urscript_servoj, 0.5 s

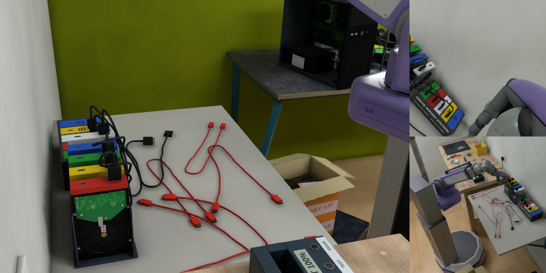R joints 69 118 36 29 -88 -54, 328 -464 450, 2 -16 -99, 98 -19 5, 0, tips 16 40 121, 18 53 120, 6 34 80, -8 30 71, -17 31 64. Torso joints 705. Base. Camera 971 517 604, -52 -74 -43, -82 57 2
servoj([1.2058, 2.0554, 0.036, 0.5015, -1.5353, -0.9416])
rq_move(255)
set_thumb([0.016, 0.040, 0.121])
set_index([0.018, 0.053, 0.120])
set_middle([0.006, 0.034, 0.080])
set_ring([-0.008, 0.030, 0.071])
set_little([-0.017, 0.031, 0.064])
set_torso([0.705])
set_base([0.000, 0.000, 0.0000])

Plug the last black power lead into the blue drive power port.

servoj([1.0981, 1.8402, 0.020, 0.2022, -1.1541, -0.8813])
rq_move(222)
set_thumb([0.015, 0.026, 0.122])
set_index([0.015, 0.069, 0.123])
set_middle([0.006, 0.037, 0.087])
set_ring([-0.009, 0.032, 0.077])
set_little([-0.018, 0.032, 0.067])
